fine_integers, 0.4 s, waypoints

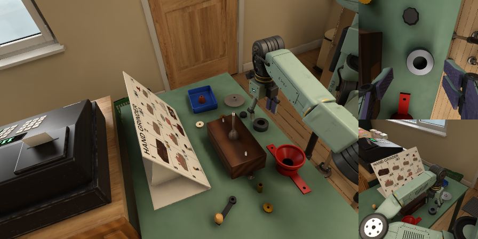R 461 -164 79, 1 1 -100, -100 4 -1, 76. Base. Camera 915 273 672, -23 -69 -69, -87 46 -17
46125,-16425,7900,-21716,22500,79,7600,0,0,0

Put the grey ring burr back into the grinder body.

45756,-16493,5957,-20007,24222,-89,7601,0,0,0
